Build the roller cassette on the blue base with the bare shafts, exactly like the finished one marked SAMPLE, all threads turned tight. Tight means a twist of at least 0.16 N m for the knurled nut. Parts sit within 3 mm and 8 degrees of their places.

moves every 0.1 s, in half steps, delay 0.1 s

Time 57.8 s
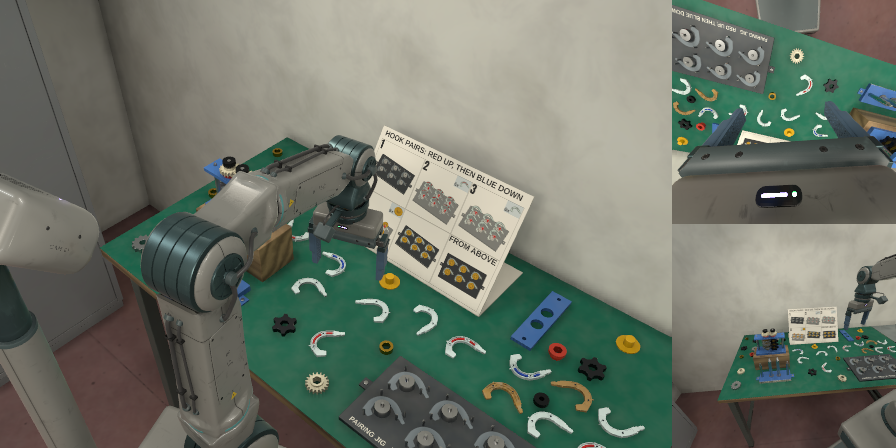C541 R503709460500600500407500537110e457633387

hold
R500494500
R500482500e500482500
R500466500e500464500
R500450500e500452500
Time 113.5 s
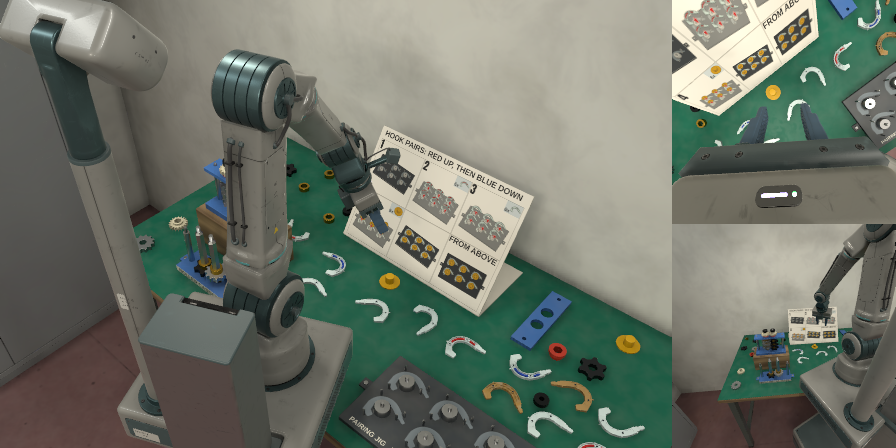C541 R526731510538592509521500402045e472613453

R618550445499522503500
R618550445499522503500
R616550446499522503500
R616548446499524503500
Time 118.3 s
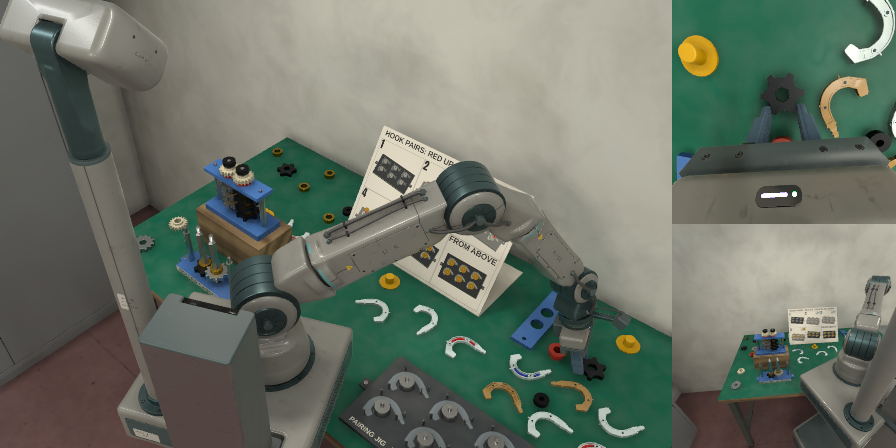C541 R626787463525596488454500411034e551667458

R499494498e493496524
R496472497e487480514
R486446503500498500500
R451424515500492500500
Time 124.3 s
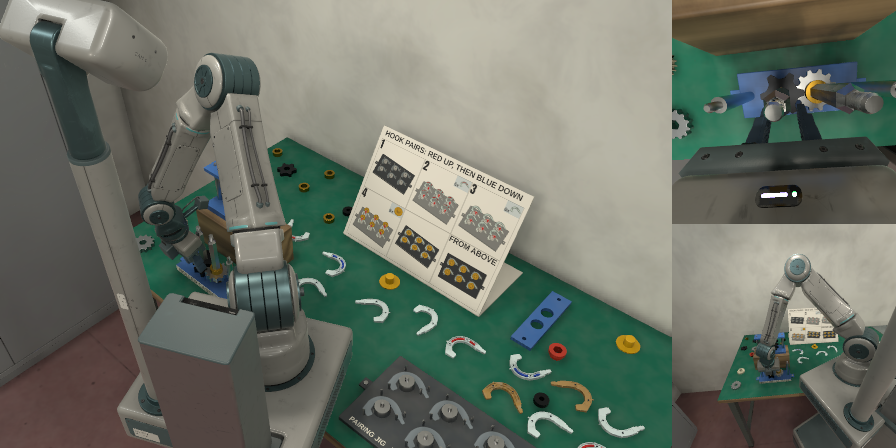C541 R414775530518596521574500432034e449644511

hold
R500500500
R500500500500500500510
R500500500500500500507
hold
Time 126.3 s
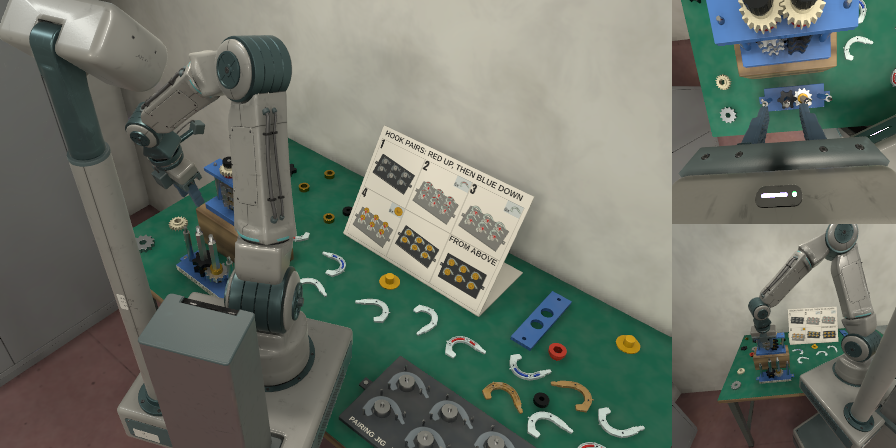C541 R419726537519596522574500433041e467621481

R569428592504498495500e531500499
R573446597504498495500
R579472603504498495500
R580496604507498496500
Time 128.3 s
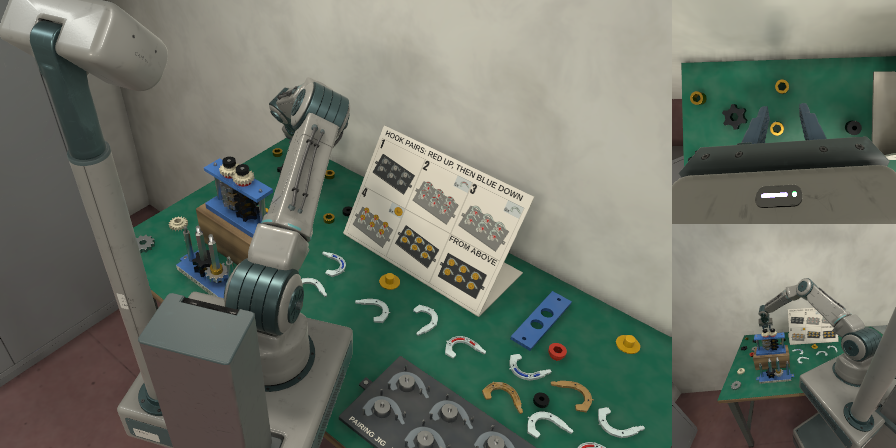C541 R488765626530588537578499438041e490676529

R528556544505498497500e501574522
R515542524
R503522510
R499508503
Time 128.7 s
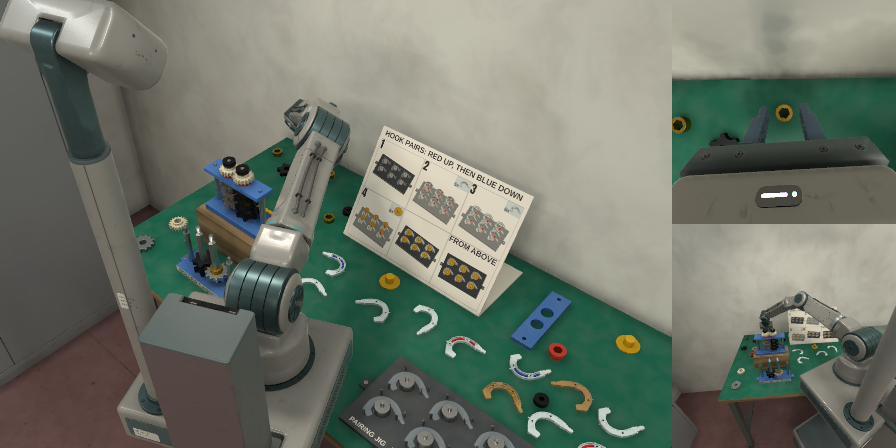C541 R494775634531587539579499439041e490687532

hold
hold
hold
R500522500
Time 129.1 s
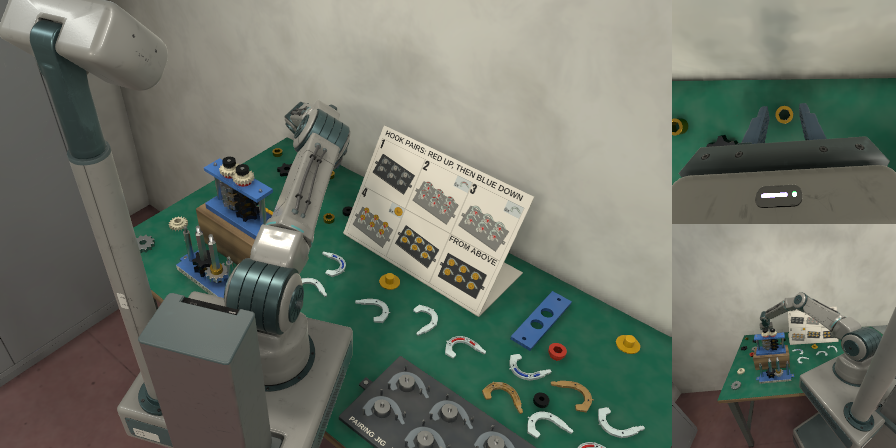C541 R494776634531587539579500439041e490688533

R498544501
R498556501500498500500
R498544501
R500524500
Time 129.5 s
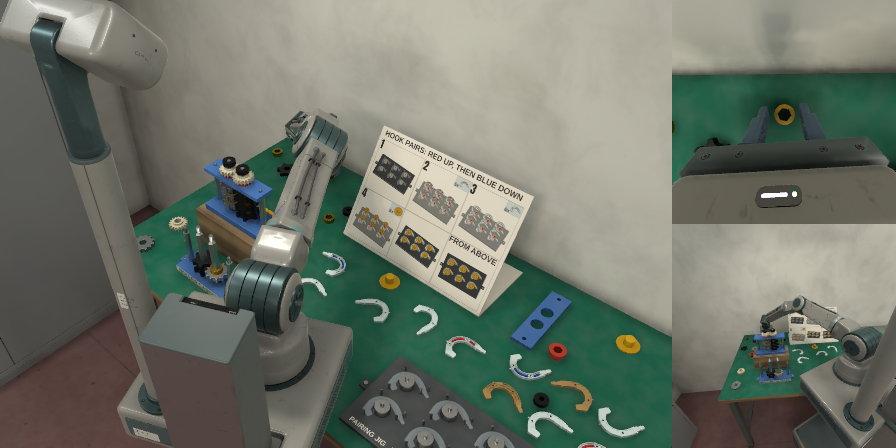C541 R494785634530587540580500439041e489693534

hold
hold
R501500497500500500460
hold
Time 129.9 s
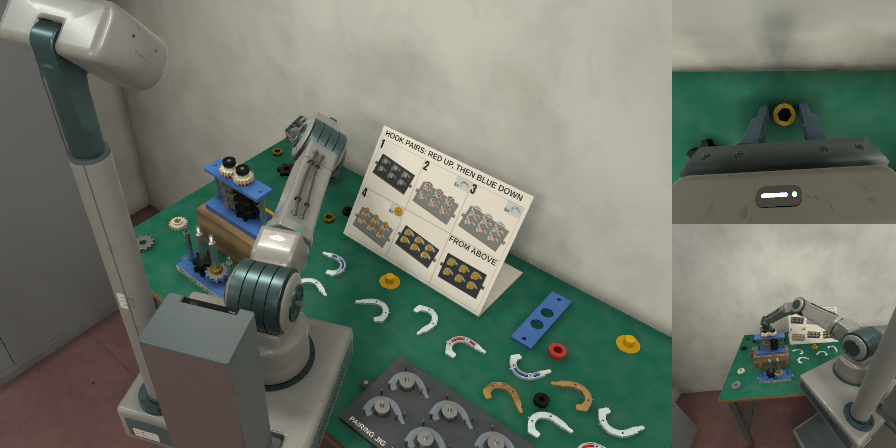C541 R493786634530587540580500440041e489694534

hold
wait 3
R499476498
R493448492
R476420468501504502500
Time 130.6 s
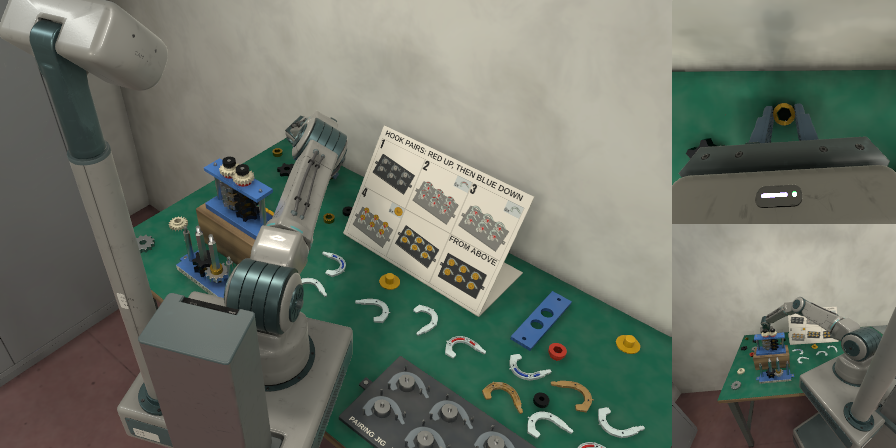C541 R493785634530587540580500440029e489693534

R456410440501506502500e502390470
R442406423500508500500
R438406416497508499500
R434408413497508499500
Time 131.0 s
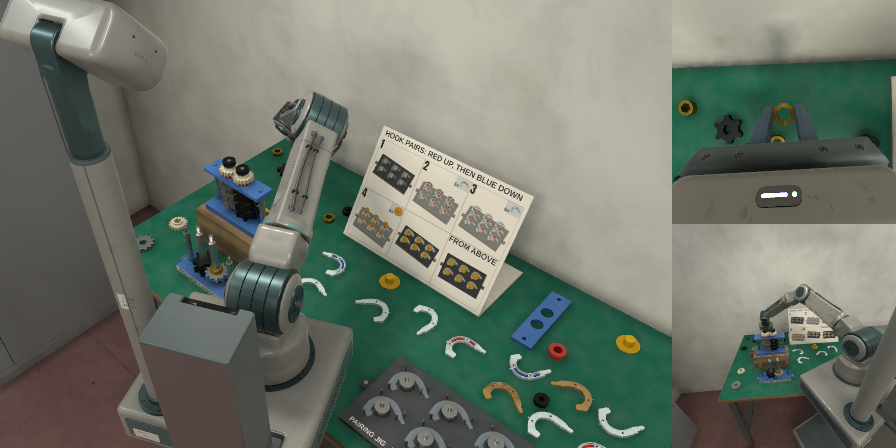C541 R486768624531586540578501437029e489673528

R434408413498508501500
R434410413498510501500
R436410412498510501500e476414440
R436410412499510498500e474420437
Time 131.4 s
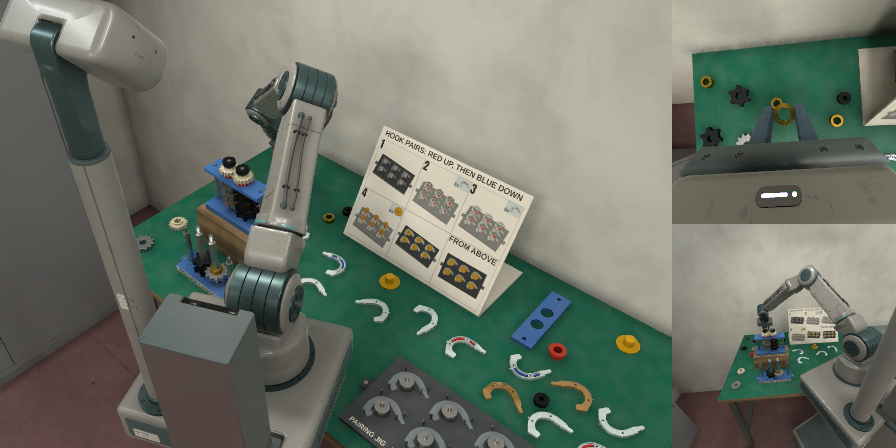C541 R473750608533586538574501433029e483652518

R438408411499510498500
R436408412498508501500
R434408413498508501500
R433412411498510501500
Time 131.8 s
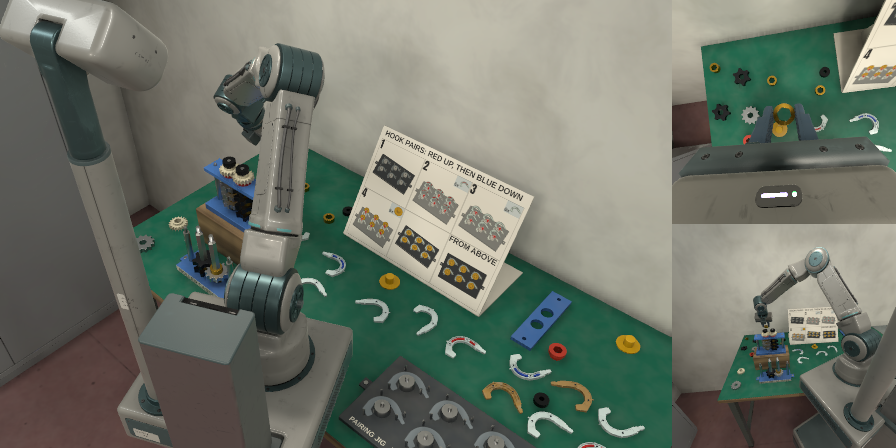C541 R461732590536586536570501428029e478636504

R431418408498510501500
R427430403497510499500
R424442398499510498500
R418466392500510500500
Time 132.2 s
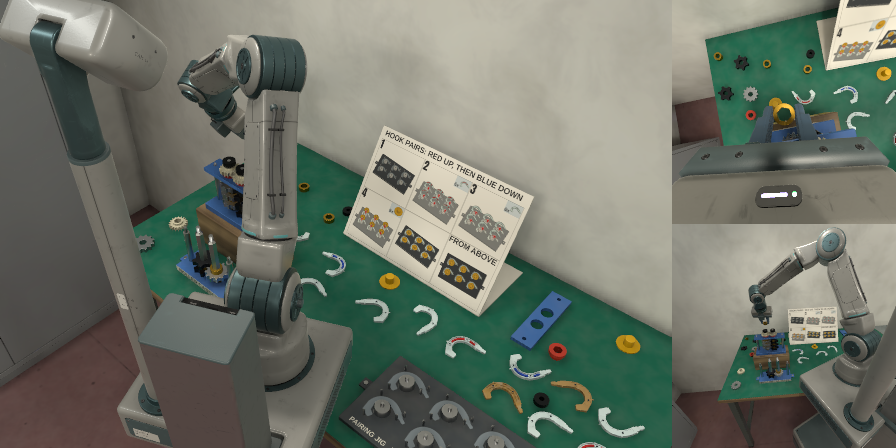C541 R447716572538586533565501424029e471625489

R416488389498512501500
R417514390498512501500
R421536397497510499500e470500500
R433560411498508501500
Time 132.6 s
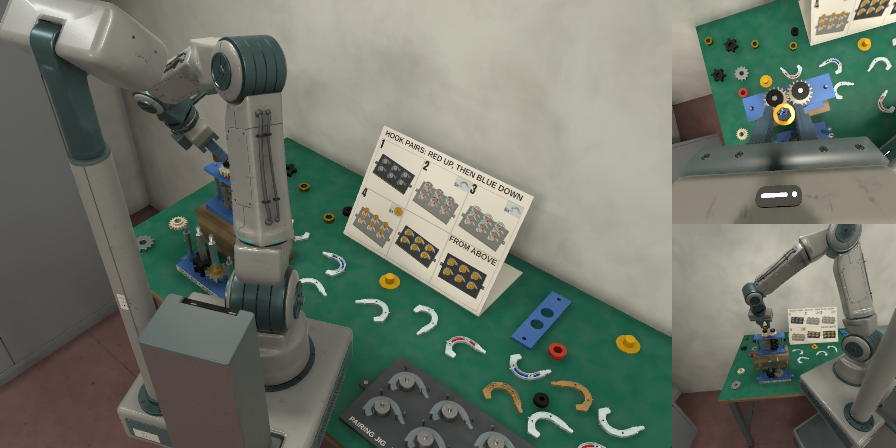C541 R429713548541586530558501419029e462620479

R447574429498508501500
R465584453
R477586471
R489582488
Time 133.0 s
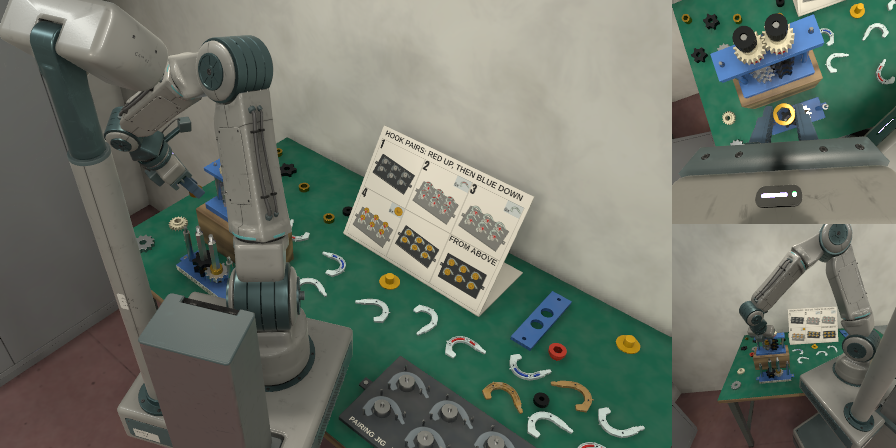C541 R419728536542586528555500416029e456625488

R497574495500502500500
R500562500
R500548500
R500526500
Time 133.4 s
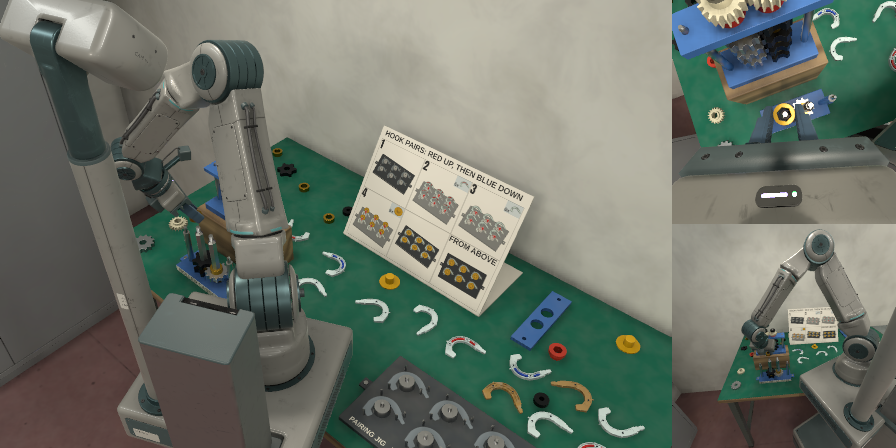C541 R419741535542586527554500416029e453629495

R499510498
hold
hold
hold
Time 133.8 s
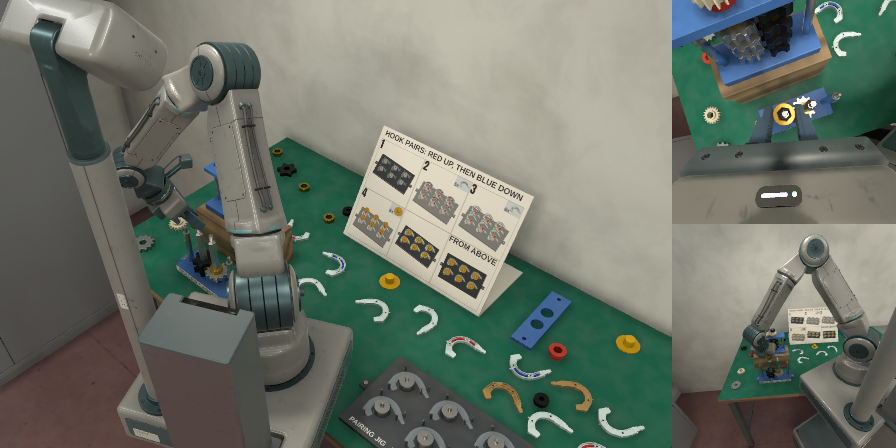C541 R418745535542586528554500416029e452631497

R503514501498500501500
R503530501
R503540501
R500540500
R499552498
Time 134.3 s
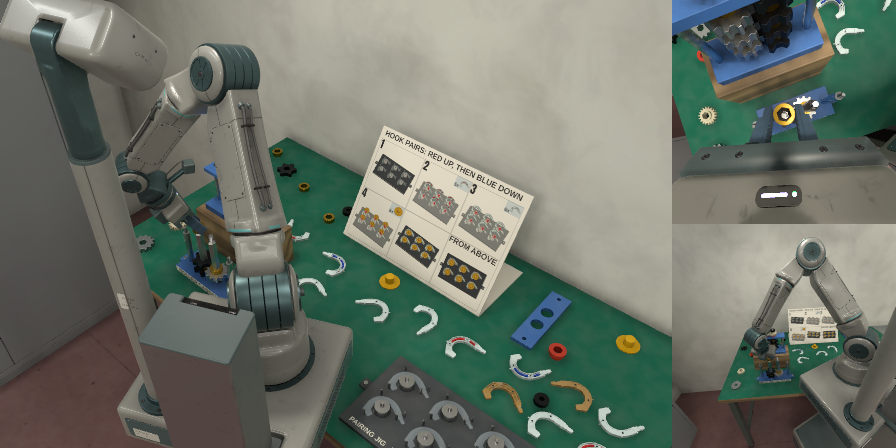C541 R419751535542587527554500416029e450635501

R499568498e481544545
R500578500
R502574499
R502558499
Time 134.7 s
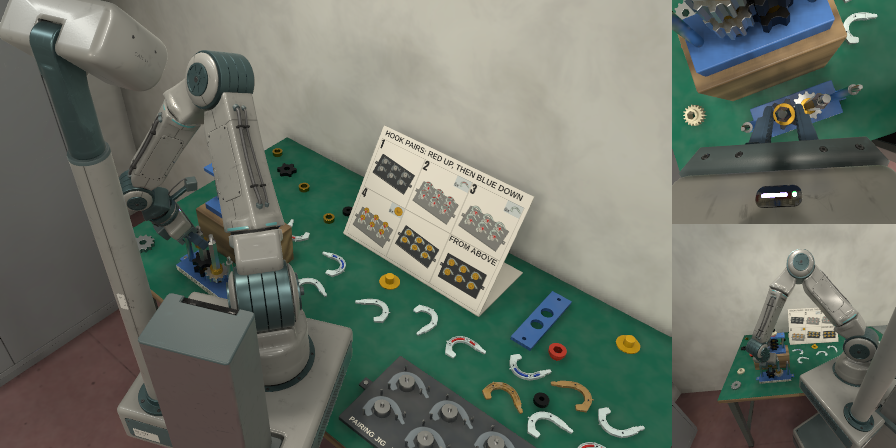C541 R419764535542587527554499416029e445644510

R502538499
R502518499
hold
hold
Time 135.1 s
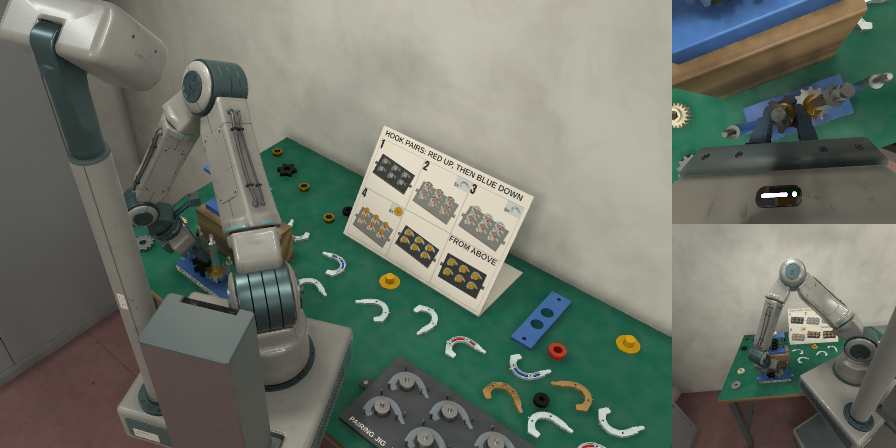C541 R419771535542587527554500416029e443647512

R502500499499500498510
R502500499499500498507
R500500500
hold
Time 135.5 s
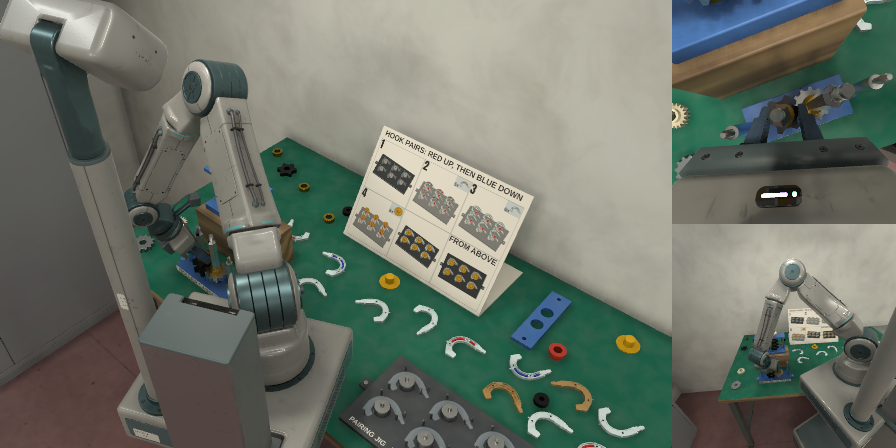C541 R419771535542587527554499416036e443647512

hold
hold
R500476500
R500450500
R500416500
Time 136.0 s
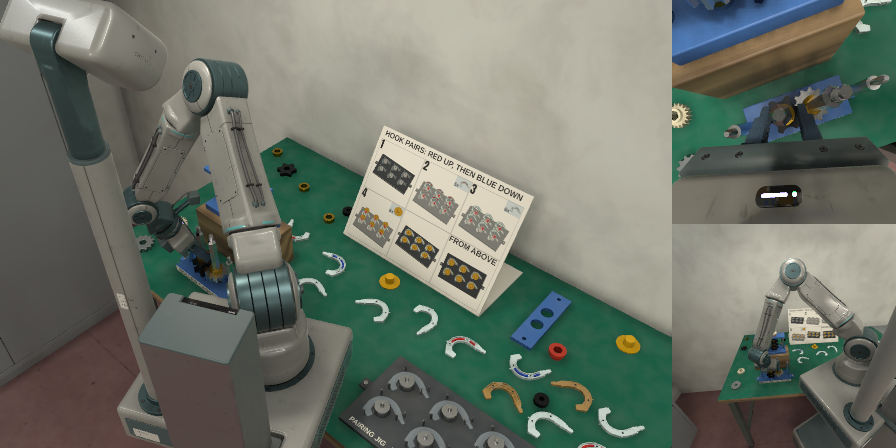C541 R419768535542587527554499416036e444647512

R499396498
R493382504499498503500
R482386510499492503500
R452412524497480504500
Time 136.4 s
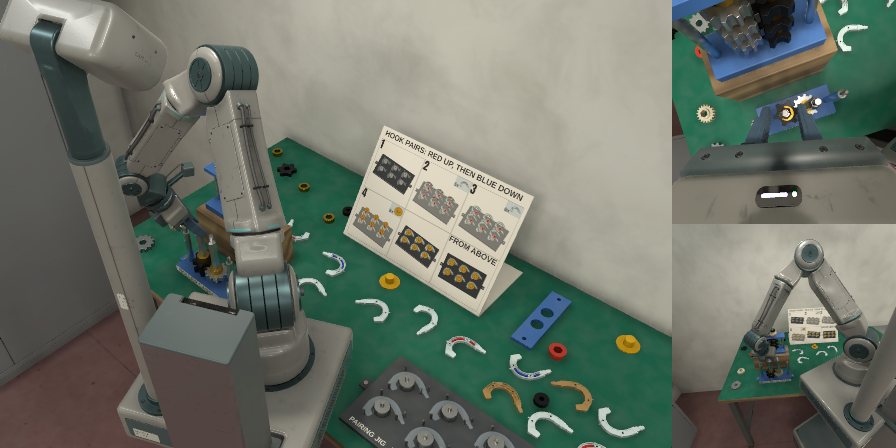C541 R417745535540587528556500417036e452631497

R420450537494468506521e500504504
R398508547492460507500e480538547
R398556547493460508500
R400586543493460508500
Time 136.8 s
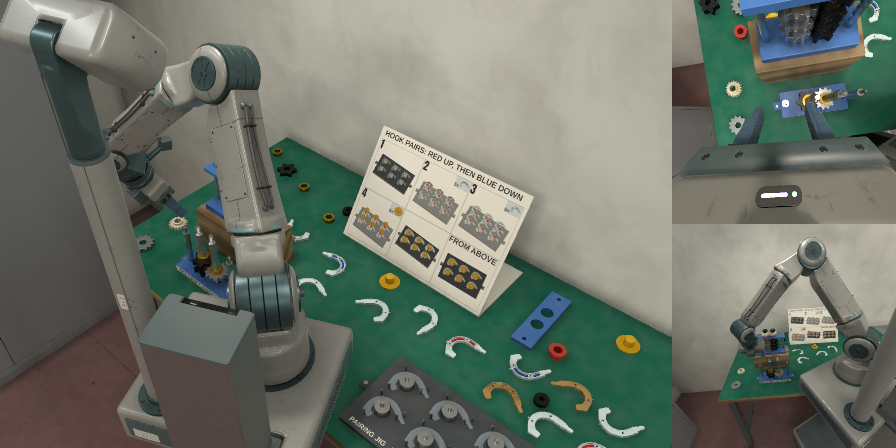C541 R402741542531590531572499431057e451633499

R404594541492462507500
R408598541494464506500
R412598539494464506500
R421592534494468506500
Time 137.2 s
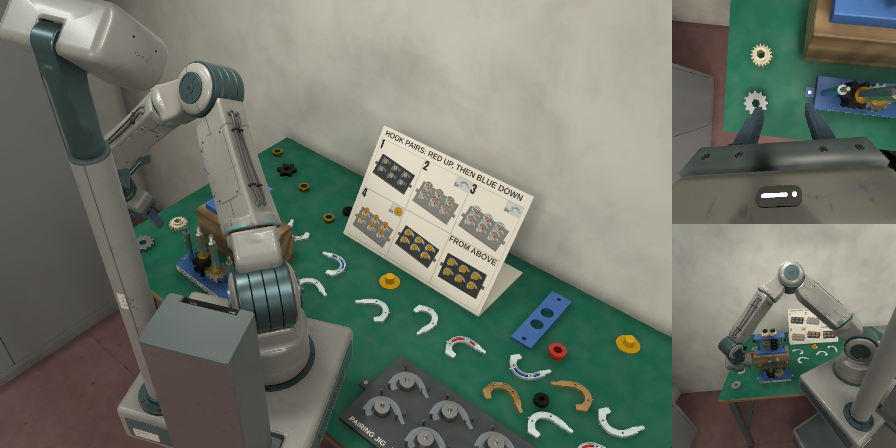C541 R383759551519592533587499451057e441649513

R433582528494472506500
R453566519497482504500e477564529
R476548511499490503500e486544519
R490526503
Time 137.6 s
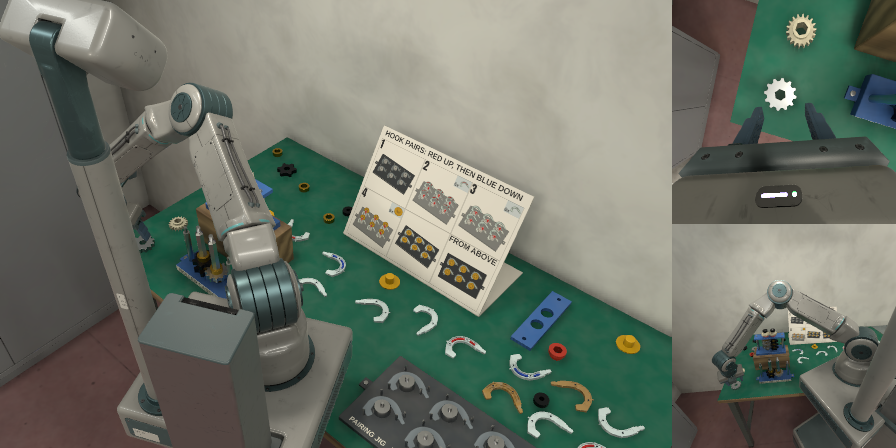C541 R372774556512594532594500466057e433664521

R498510501501498502500
hold
hold
hold
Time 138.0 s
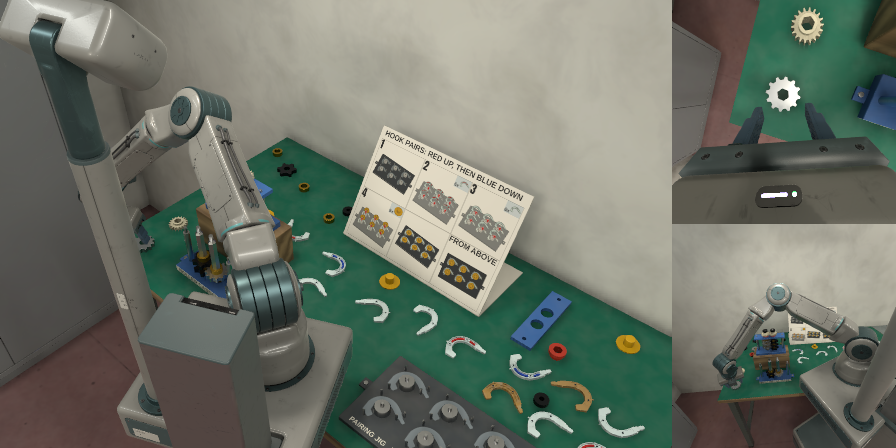C541 R371776556511594532594500467057e433667522

R500512500
R500528500
R500540500500498500500
R498540501
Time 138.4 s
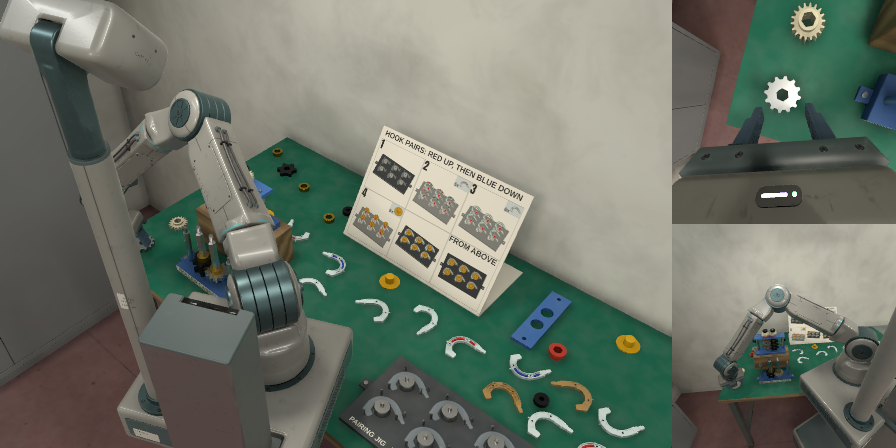C541 R371780556511594532594500467057e432669522

R500534500
R501526502
R500514500
hold
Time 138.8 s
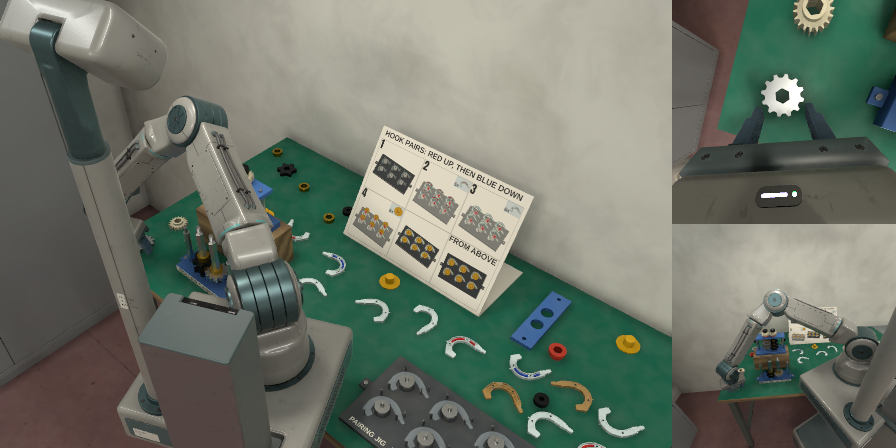C541 R371786557511594532595500468057e430673523

hold
R500500500500500500460
R500500500500500500460
R500500500500500500460
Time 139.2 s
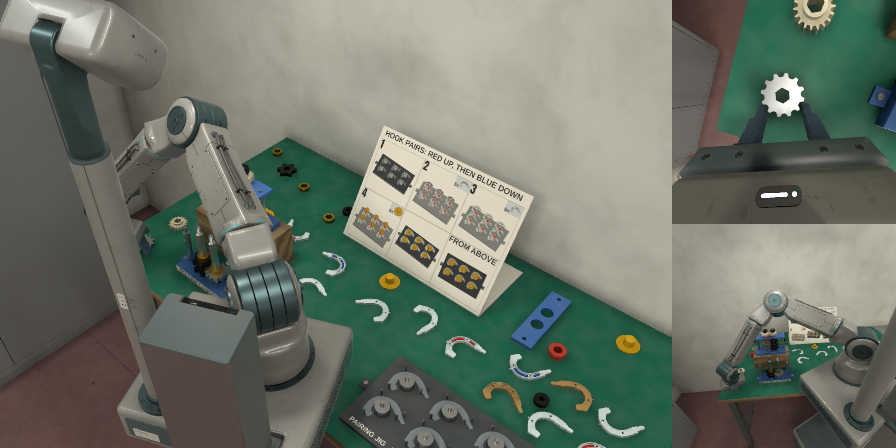C541 R371787557511594532595500468043e430673524

R502500499500500500490
R502500499500500500490
R502500499500500500490
hold
R500500500
R501500502
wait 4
R502476499
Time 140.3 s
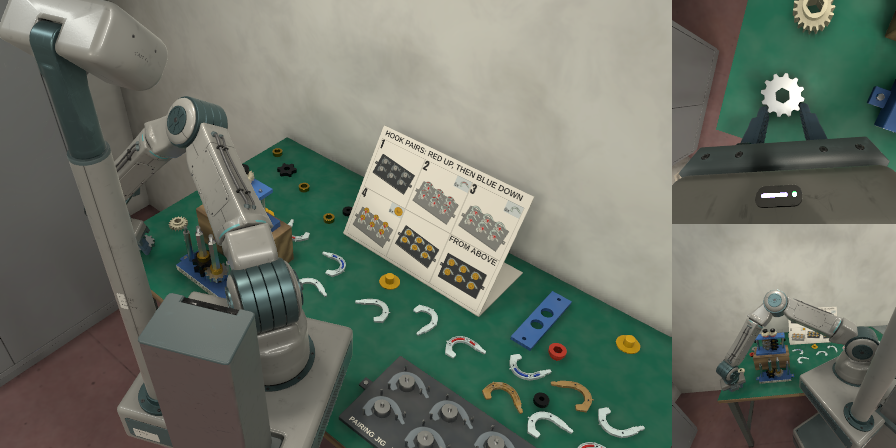C541 R371787557511594532595500468043e430673524

R505448497500502500500
R520414487500506500500
R540396473500510500500e548420476
R564394458500514500500
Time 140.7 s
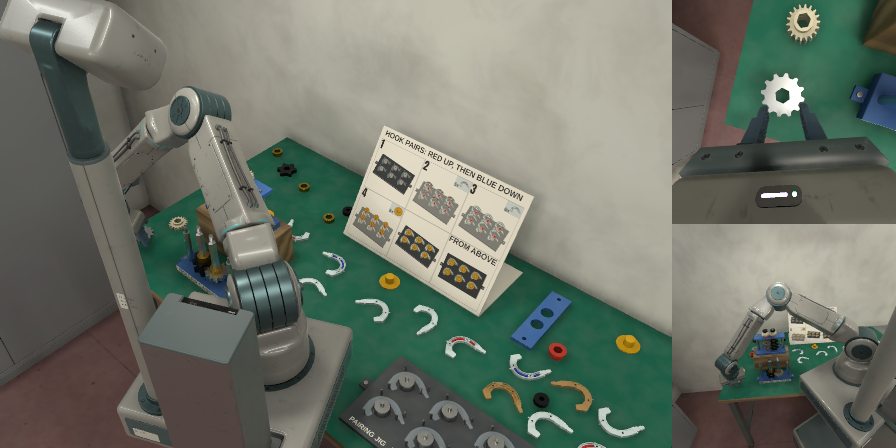C541 R374775555511594532594500465043e432667522

R580400447500516500500
R591408441499520498500
R592410438499520498500
R593414437499522498500
